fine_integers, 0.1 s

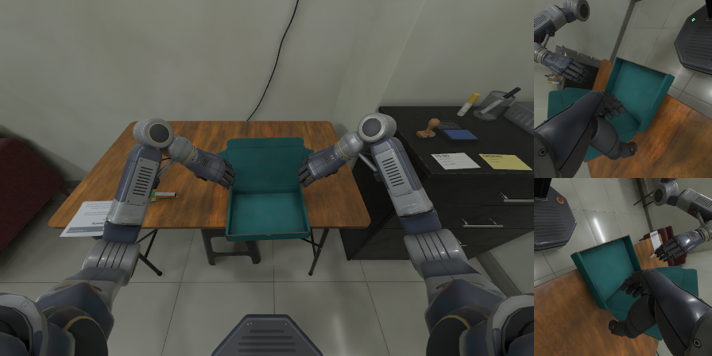R 534 -161 163, 40 -1 -92, -34 93 -16, 60, tips 15 9 124, 21 84 125, 4 84 125, -13 85 121, -27 87 109. L 520 165 163, 39 5 -92, 26 95 16, 60, tips 15 -9 124, 21 -84 125, 4 -84 125, -12 -85 122, -28 -87 109. Base. Head 0 48. Camera 113 0 638, 67 0 -75, 0 -100 0
53436,-16093,16290,-5202,26897,-1266,6038,1508,895,12407,2099,8441,12517,406,8425,12490,-1281,8457,12136,-2737,8716,10930,52013,16475,16324,4020,27154,1547,5961,1455,-944,12434,2099,-8384,12530,413,-8426,12548,-1217,-8485,12168,-2770,-8678,10911,0,0,0,5,8383

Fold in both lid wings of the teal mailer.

54632,-16346,17212,-6292,25466,-1540,5988,1516,986,12405,2091,8360,12472,412,8350,12488,-1278,8478,12137,-2748,8708,10934,53307,16726,17304,5149,25760,1865,5926,1463,-1032,12433,2095,-8323,12529,418,-8363,12545,-1213,-8506,12169,-2751,-8613,10926,-1,0,0,-21,8390
